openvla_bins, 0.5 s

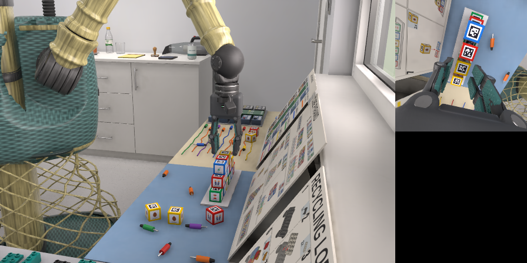R 78 40 1078, 0 96 29, -97 -7 23, 44. Base. Camera 1168, 0 -96 -29

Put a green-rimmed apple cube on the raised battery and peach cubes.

125 78 166 128 108 121 101 128 128 128
